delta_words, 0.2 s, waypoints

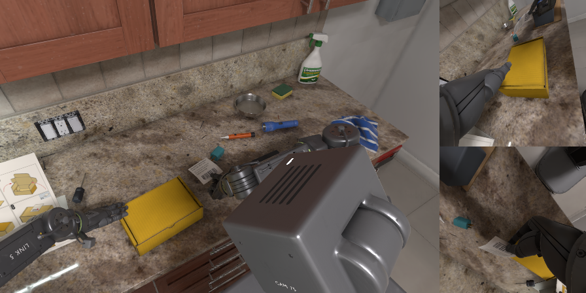R 9 718 544, -54 27 79, 11 96 -25, 0, tips 12 35 104, 14 43 105, 5 38 52, -9 36 47, -18 35 43. L -272 749 365, 15 98 -9, -31 -4 -95, 24, tips 46 -88 62, 22 -119 84, 4 -129 86, -14 -119 85, -33 -102 74. Base. Camera 868, 3 73 69, 100 -4 0

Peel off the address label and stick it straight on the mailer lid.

R left 66 up 1 near 44 tipnear 4 ccw 1 tipright 3t502514494i503485493m500499501r500500500l500500500 L right 0 tipaway 0 open 1t499500500i500498497m500500500r500498497l500499498 B500500500
